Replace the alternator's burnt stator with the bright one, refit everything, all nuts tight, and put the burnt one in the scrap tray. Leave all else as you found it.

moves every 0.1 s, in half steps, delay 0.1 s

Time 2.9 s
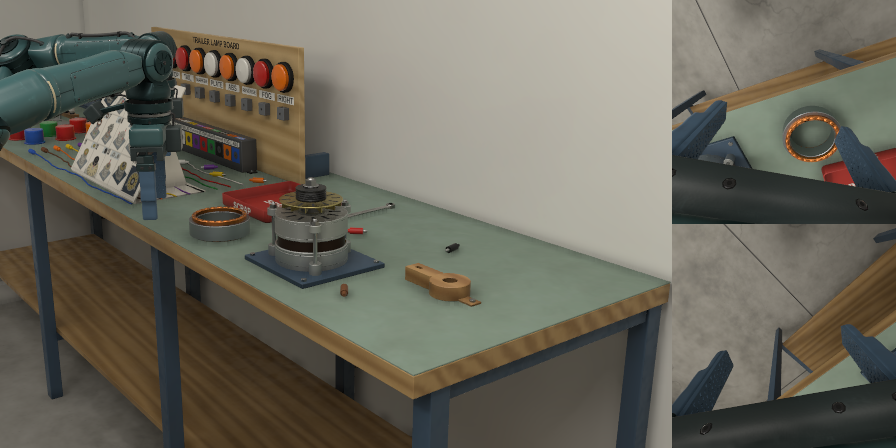C517 R433591570500600501492499600110e391548510 L416597671499600501492499600110e343550689

hold
R500496500 L500496500
R500486500e500486500 L500486500e500486500
R500472500e500470500 L500470500e500470500
R500458500e500460500 L500458500e500460500
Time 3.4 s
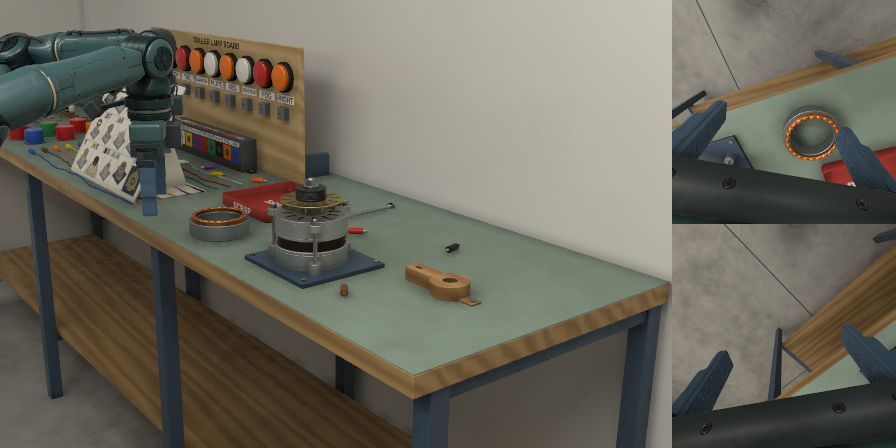C517 R433589570500600501492499600110e390547510 L416595671499600501492499600110e343549689

R500450500e499456502 L500450500e499456497
R500450500e499456502 L500452500e499456497
R500458500e500458500 L500458500e500458500
R500458500e500458500 L500458500e500458500
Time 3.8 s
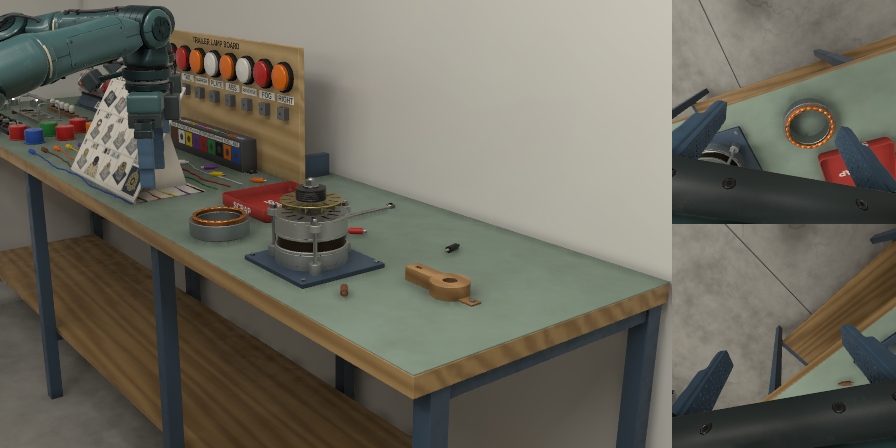C517 R433578570500600501492499600110e390538510 L416584671499600501492499600110e343539689

R500460500e500458500 L500458500e500458500
R500458500e500458500 L500458500e500458500
R500458500e500458500 L500458500e500458500
R500460500e500460500 L500460500e500460500
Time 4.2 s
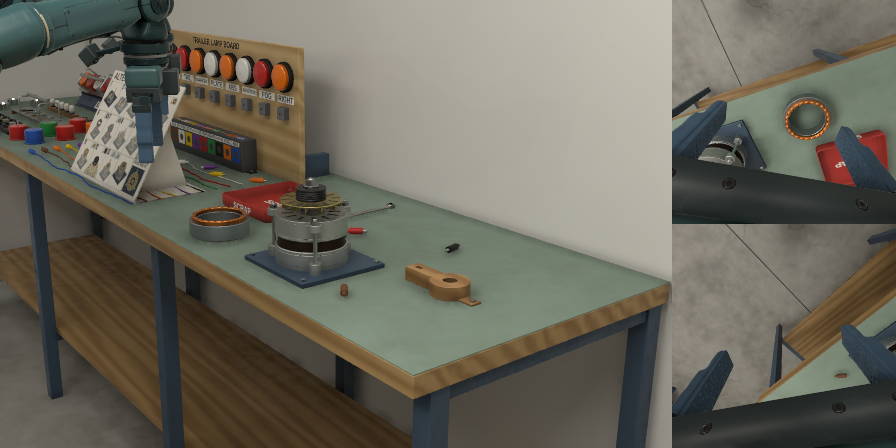C517 R433569570500600501492499600110e390529510 L416575671499600501492499600110e343530689

R500462500e500462500 L500462500e500462500
R500464500e500462500 L500464500e500462500
R500470500e501464498 L500470500e501464503
R500484500e502474497 L500484500e500474504
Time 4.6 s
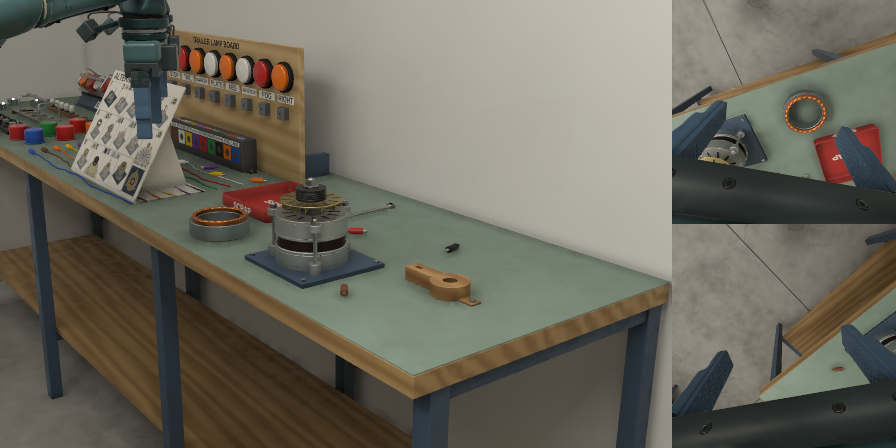C517 R433561570500600501492499600110e390520510 L416566671499600501492499600110e343521689

R500496500
hold
hold
hold
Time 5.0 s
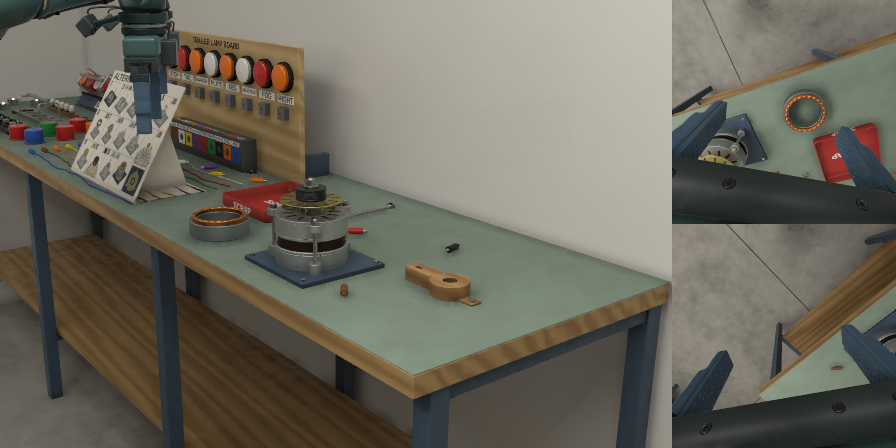C517 R433560570500600501492499600110e390517510 L416566671499600501492499600110e343518689

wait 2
L498498503500498500500
L495498508500496500500
L491498515501494498500
L487496520499492497500
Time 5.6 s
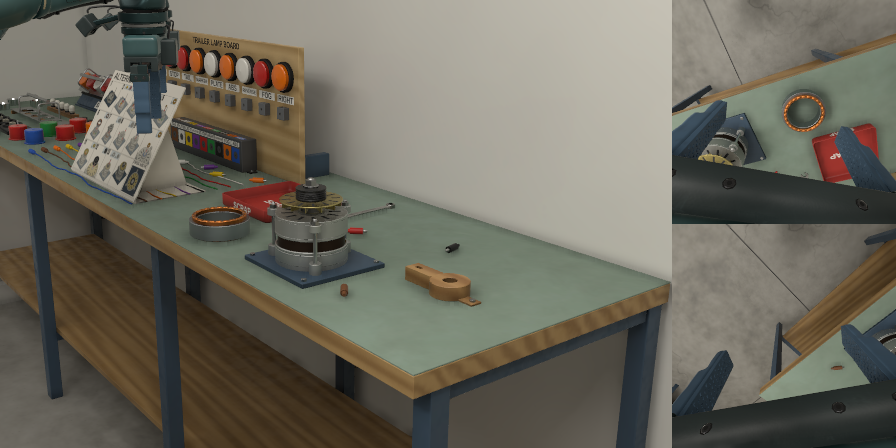C517 R433560570500600501492499600110e390517510 L415565672499600501490499600110e342518690

L482496524499490497500e476498509
L479496530499488497500e470498507
L476496532499486497500e468504510
L472498537497484498500e465508514
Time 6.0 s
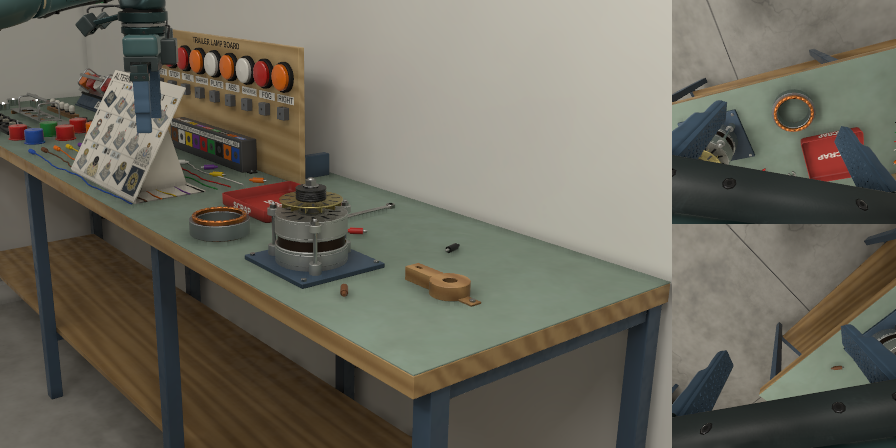C517 R433560570500600501492499600110e390517510 L412564677501600501483500598110e337518692

L469502539497482498500e460510515
L464506539497480498500e456514518
L462508538495480497500e455518519
L461512537492480497500e455522519
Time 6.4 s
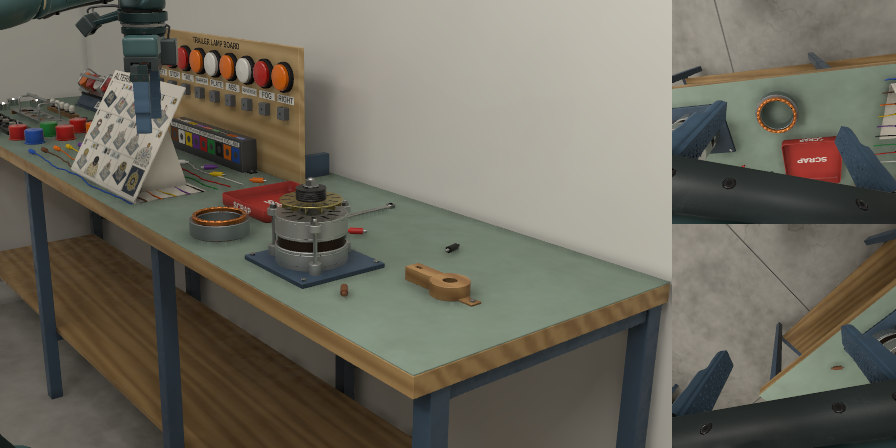C517 R433560570500600501492499600110e390517510 L405565686504600498469503595110e328521695

L461518532491480499500e456528518
L463522529489480498500e458534519
L465528523489482498500e458538519
L466534517487482499500e462542519
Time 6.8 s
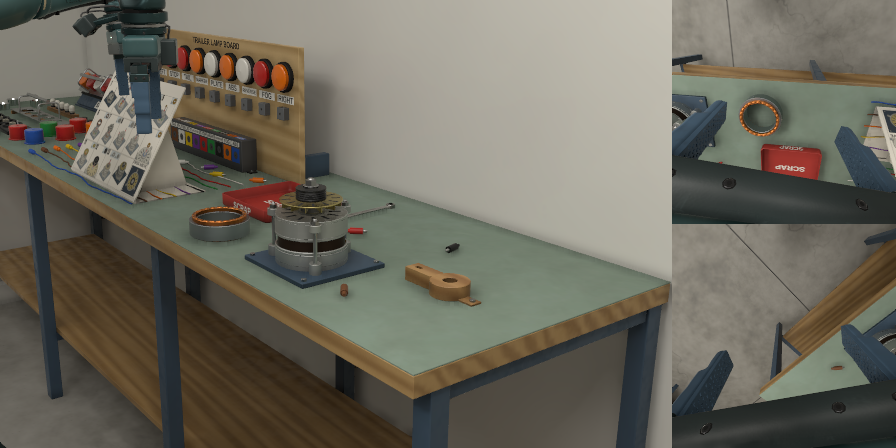C517 R433560570500600501492499600110e390517510 L396568693507599492455510589110e318528700

L470538507486484500500
L477540500484488499500
L483542489483490501500e479556518
L489544479483492501500e489558517
